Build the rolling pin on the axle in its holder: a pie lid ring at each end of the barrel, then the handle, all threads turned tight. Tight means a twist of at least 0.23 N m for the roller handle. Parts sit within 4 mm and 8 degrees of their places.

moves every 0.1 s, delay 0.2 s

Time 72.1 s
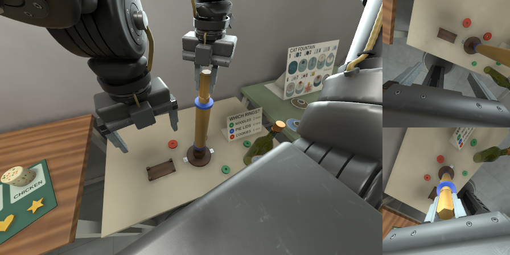C551 R511555330500600500589500453027e575482329 L478564294500600500586500550110e420487268

R499500500500565500500e500495495
R499500500500564500500e500493492
R500500500501564500500
R500500500501565500500e500500500
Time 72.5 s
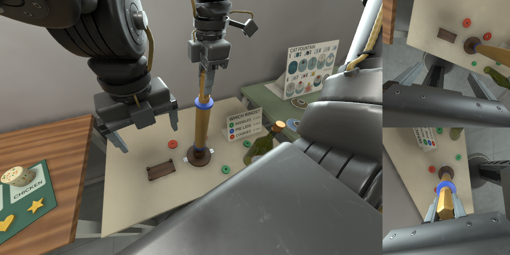C551 R511556330500600499521499402027e575482329 L478564294500600500586500550110e420487268

R500500500500565500500
R500500500500562500500
R500500500500543500500e498510512
R500500500500522500513e496517519
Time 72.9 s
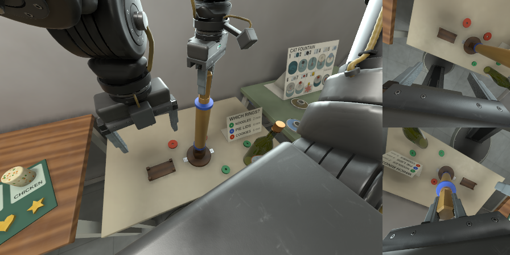C551 R511556330500600500440500420027e575482328 L478564294500600500586500550110e420487268

R500500500500507500500
hold
hold
R500500499500496500500
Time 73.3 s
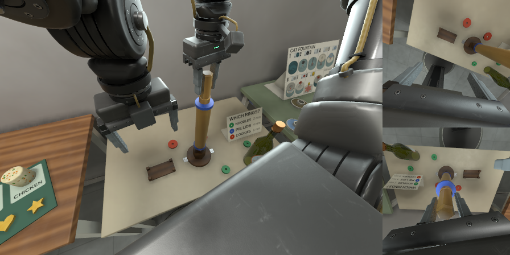C551 R511556330500600500419500442040e574486333 L478564294500600500586500550110e420487268

R500500500500476500500e503489487
R500500500500453500500e504485483
R500499500500439500500
R500499499500436500500e501496495
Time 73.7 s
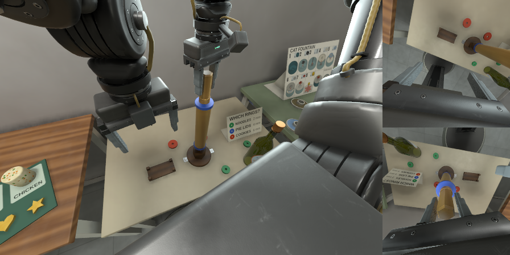C551 R511556330500600500432500427040e574485332 L478564294500600500586500550110e420487268

R500500500500436500500
R500500500500435500500e501497496
R500500500500435500500
R500500500500435500500e501497497
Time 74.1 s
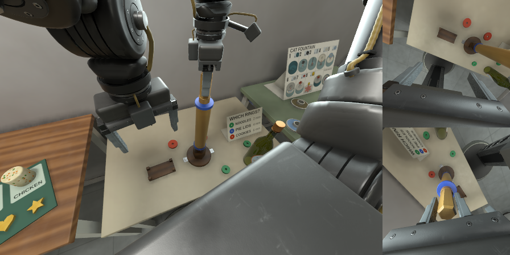C551 R511555330500600500509500400040e575482329 L478564294500600500586500550110e420487268

R500500500500436500500
R500500500500436500500e501497497
R500500500500436500500
R500500500500435500500e500498496
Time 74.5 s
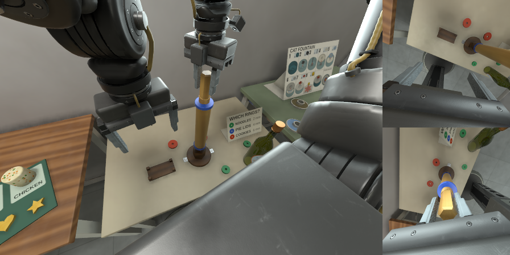C551 R511556330500600500582500443040e575481328 L478564294500600500586500550110e420487268

R500500499500435500500
R500499499499436500500
R500499500499436500500
R499500500500436500500
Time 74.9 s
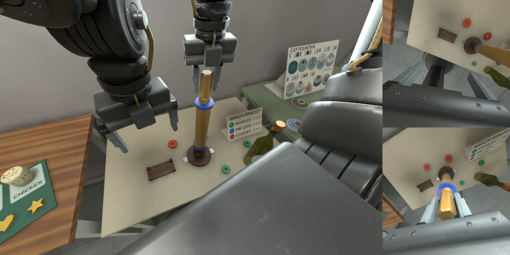C551 R511555330500600500597500526040e575480327 L478564294500600500586500550110e420487268

R499500500500436501500
R500500500500436501500e501498498
R500500500500436500500
R500500500500435500500
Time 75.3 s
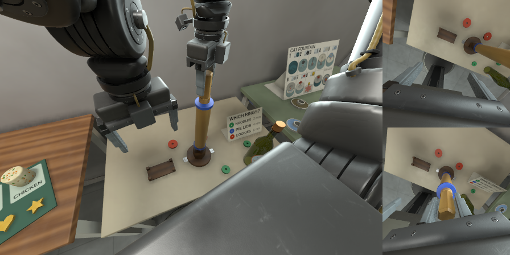C551 R511555330500600500543500590040e575481327 L478564294500600500586500550110e420487268

R500500500500435500500e500499498
R500500500499435500500
R500500500500436500500e501497496
R500500499500439500500
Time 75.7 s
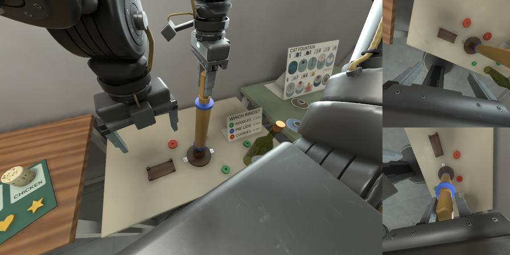C551 R511556330500600500460500591040e575480327 L478564294500600500586500550110e420487268

R500499500500456500500
R500499500499476500460
R500500500
hold
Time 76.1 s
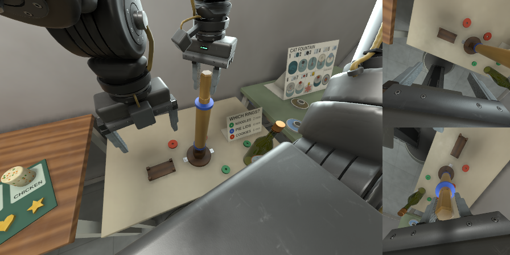C551 R511555330500600500410500544040e575479326 L478564294500600500586500550110e420487268

hold
hold
hold
hold
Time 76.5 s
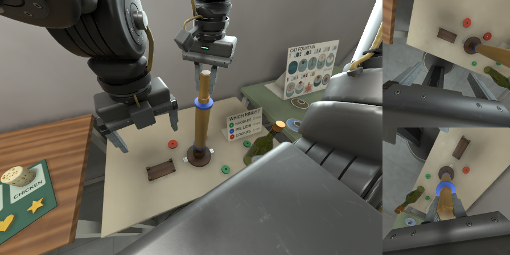C551 R511556330500600499409500541027e575480326 L478564294500600500586500550110e420487268

hold
R500500500500524500500
R500500500501548500500e500500500
R500500500501562500500
R500500500501564500500
R500500500500564500500e500501501
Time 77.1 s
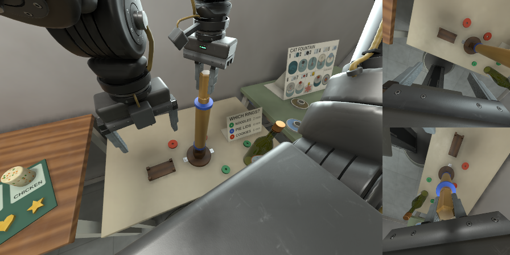C551 R511556330500600499425501566027e575480326 L478564294500600500586500550110e420487268

R500500500500564500500
R500500500500564500500
R499500500500564500500e499502502
R499500500500564499500
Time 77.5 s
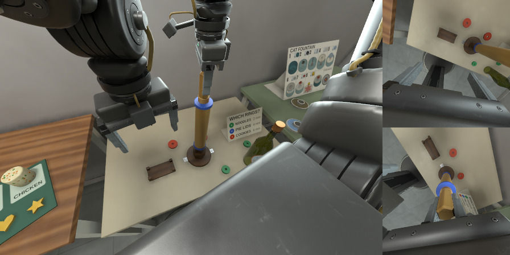C551 R511556330500600499501501600027e576480327 L478564294500600500586500550110e420487268

R499500500500564500500
R500500500500565500500e500501502
R500500500500565500500
R500500500500565500500
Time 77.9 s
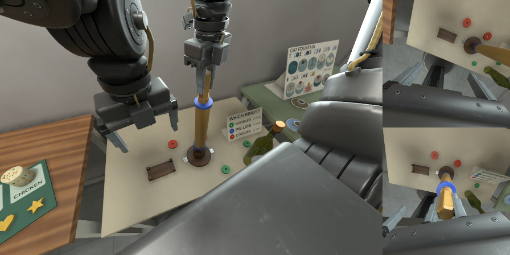C551 R511556330500600500576500565027e575481328 L478564294500600500586500550110e420487268

R500500499500565500500e500502502
R500500500500565500500
R500500500500564500500
R500500500500565500500e500502502
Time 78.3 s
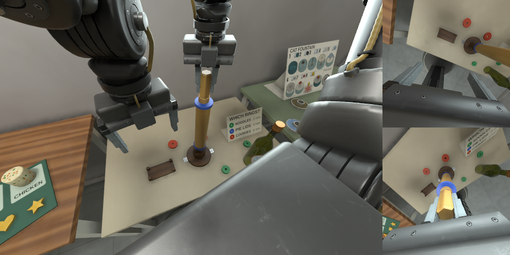C551 R511556330500600500599500483027e575482329 L478564294500600500586500550110e420487268

R500500500500565500500
R499500500500564500500
R499500500500565500500e500500499
R499500500500565500500e501494491
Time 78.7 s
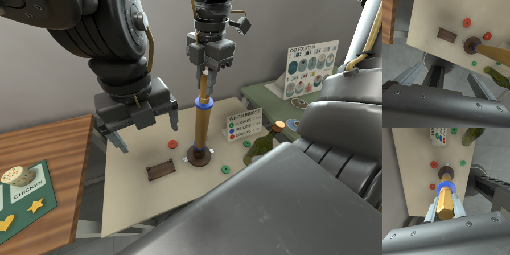C551 R511556330500600500552500414027e575482329 L478564294500600500586500550110e420487268

R500500499501565500500
R500500499501564500500e502498498
R500500500500561500500
R500500501500542500500e498510512
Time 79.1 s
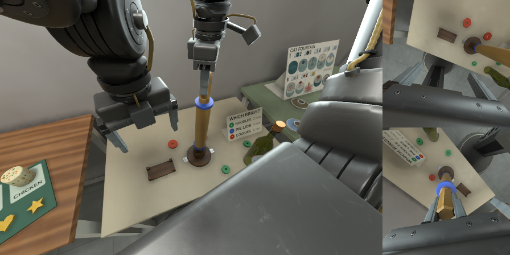C551 R511556330500600500468500405027e575481328 L478564294500600500586500550110e420487268

R500500500500521500513e497518520
R500500500500507500500
hold
hold
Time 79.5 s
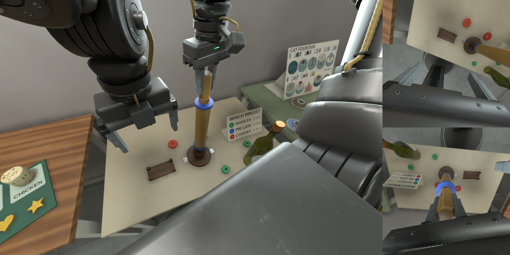C551 R511556330500600500420500440030e574484332 L478564294500600500586500550110e420487268

R500499499500496500500
R500499500500476500500e503489488
R500500500500454500500e504485483
R500500500500439501500
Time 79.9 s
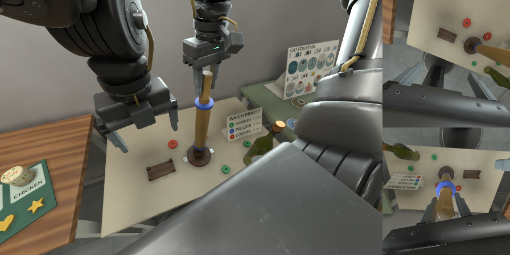C551 R511556330500600500420500440040e574486333 L478564294500600500586500550110e420487268

R500500499500436501500e502496495
R500500500500436500500
R500500501500436500500
R500500500500436500500e500498497
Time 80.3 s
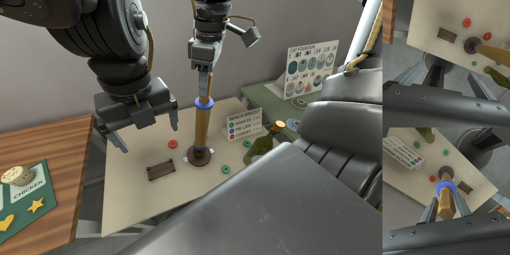C551 R511556330500600500479500402040e575482329 L478564294500600500586500550110e420487268

R500499500500436500500
R500499499500435500500
R500500499500436500500e500498497
R500500500500436500500
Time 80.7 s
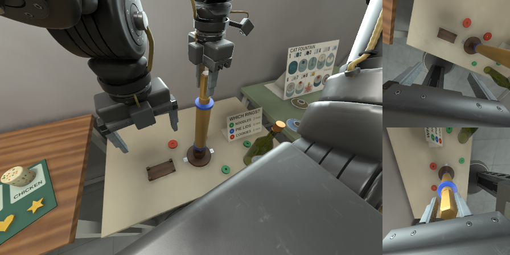C551 R511556330500600500560500420040e575481328 L478564294500600500586500550110e420487268

R500500500500436500500e501497496
R500499500500436501500
R500500500500436501500
R500500500500435500500
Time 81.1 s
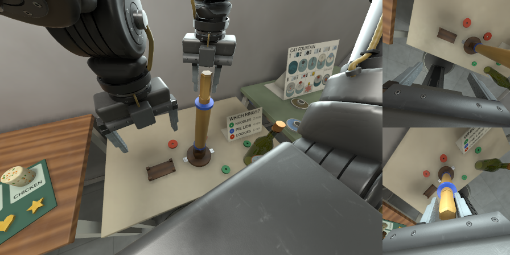C551 R511556330500600500600500494040e575480327 L478564294500600500586500550110e420487268

R500500500500436500500
R499500500500436500500
R500500500500435500500e500498498
R500500500500435500500
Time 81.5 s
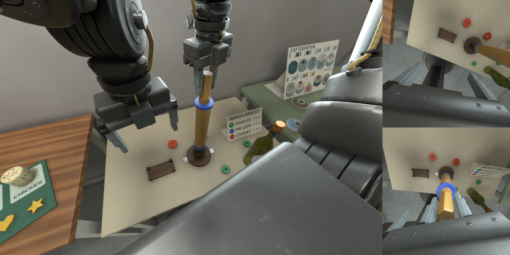C551 R511556330500600500570500571040e575481327 L478564294500600500586500550110e420487268

R500499499500436500500
R500500499499436500500e501498497
R500500500499435500500
R500500500500435500500
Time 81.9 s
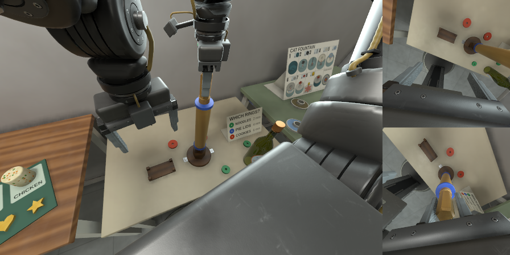C551 R511556330500600500491500600040e575480327 L478564294500600500586500550110e420487268

R500500500500439501500e501498497
R500500500500457501500
R500500500500477500460
R500500500500492500500
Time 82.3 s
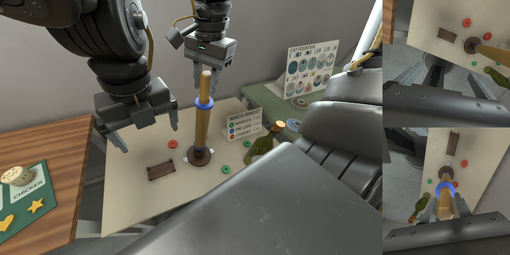C551 R511556330500600500419500559040e575479326 L478564294500600500586500550110e420487268

hold
hold
hold
hold
